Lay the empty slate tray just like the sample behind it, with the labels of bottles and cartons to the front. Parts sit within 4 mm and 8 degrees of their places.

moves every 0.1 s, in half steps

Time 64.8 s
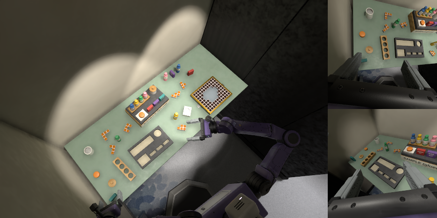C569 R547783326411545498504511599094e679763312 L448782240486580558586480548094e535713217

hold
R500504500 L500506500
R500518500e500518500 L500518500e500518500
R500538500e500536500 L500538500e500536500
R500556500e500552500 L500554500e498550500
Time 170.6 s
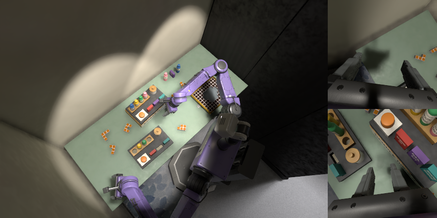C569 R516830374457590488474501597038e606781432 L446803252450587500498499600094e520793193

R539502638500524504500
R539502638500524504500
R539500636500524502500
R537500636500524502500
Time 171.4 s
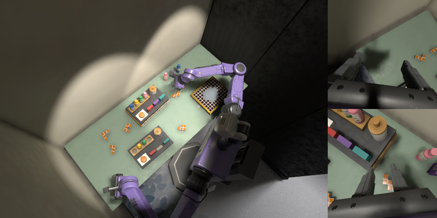C569 R529830421451587500502501600038e638790432 L446803252450587500498499600094e520793193

R539500638502524504500
R539500636502524504500
R539500636502524502500
R539500636502522502500
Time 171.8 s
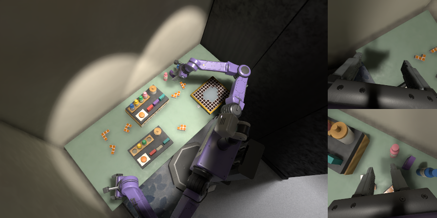C569 R535830444450586507516501599038e646792430 L446803252450587500498499600094e520793193

R539500634502522504500
R536502626502522504500
R531506612502520504500
R526512591502516502500
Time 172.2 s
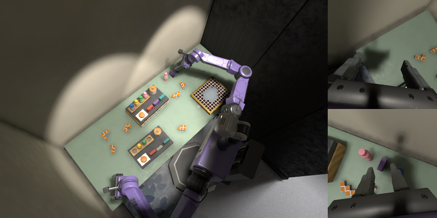C569 R542830466449585514528500596038e647793429 L446803252450587500498499600094e520793193

R518520565502514502500
R511520541
R505514520
R503506508500502500500
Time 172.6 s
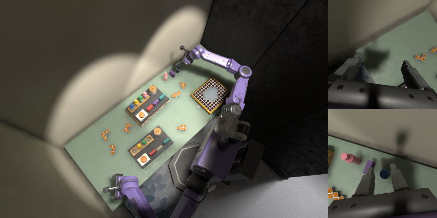C569 R544833475450585518533500594038e647793429 L446803252450587499498499600094e520793193

hold
hold
hold
R500516498500500500497
R500532498
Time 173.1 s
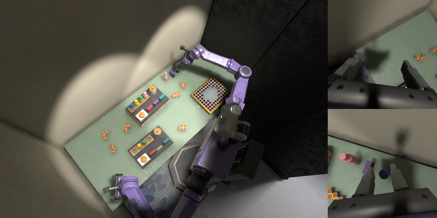C569 R544834475450585518534500594037e647793429 L446803252450587499498499600094e520793193

R500542498500500500497
R500538500500500500497
R500524500500500500497
R500510500500500500497
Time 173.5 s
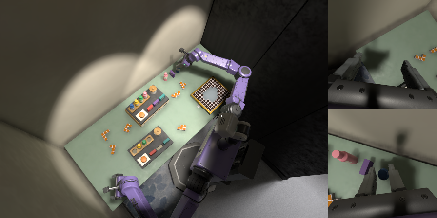C569 R544840475450585518534500594031e647794429 L446803252450587499498500600094e520793193

R500502500500500500496
hold
R500500500500500500497
hold
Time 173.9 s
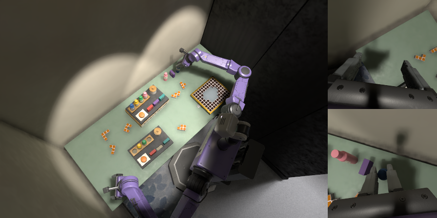C569 R544841475450585518534500594024e647794429 L446803252450587499498499600094e520793193

R500500500500500500497
hold
R500500500500500500497
hold
R500500500500500500497
R500496500
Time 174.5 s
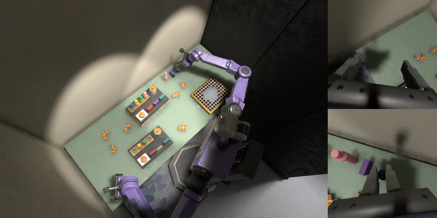C569 R544841475450585518534500594020e647794429 L446803252450587499498499600094e520793193

R500476500
R500448500500500500497
R500412498
R500388496500496500500
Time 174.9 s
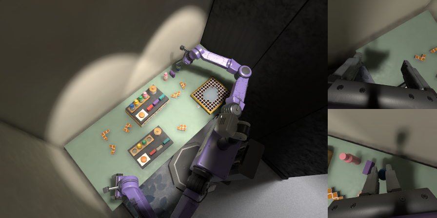C569 R544831475450585518534500594020e647793429 L446803252450587499498500600094e520793193

R493374484500492500500
R484376467500486500500
R470398438500484500500
R458426411500482500500
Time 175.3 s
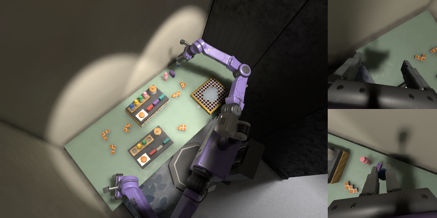C569 R541812468449585514526500596020e644790430 L446803252450587499498500600094e520793193

R449460389500482500500
R444482379500482500500e475494510
R440496376500482500500e472494508
R440500376500482500500
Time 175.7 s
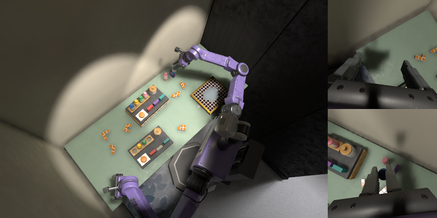C569 R531808448448585509516500599020e640788432 L446803252450587499498500600094e520793193

R440500374500480502500
R442500373500480500500
R442500373498480500500
R442500373498482500500
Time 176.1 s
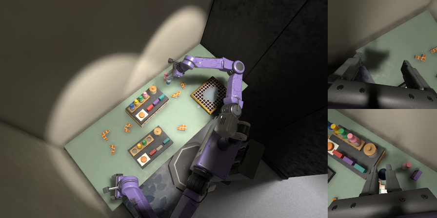C569 R521808426447585503505500600020e632785433 L446803252450587499498500600094e520793193

R442500373498482500500
R442500373500482500500
R442500373500482500500e416478497
R442500373500482502500e411484494
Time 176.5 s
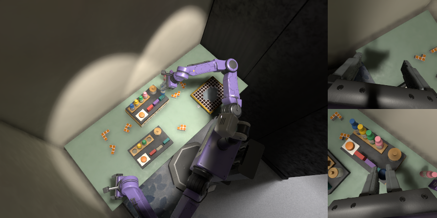C569 R511808405447585497495500600020e619780433 L446803252450587499498500600094e520793193

R442500373500482502500
R442500373498480502500
R442498373498480500500
R442498373498482500500
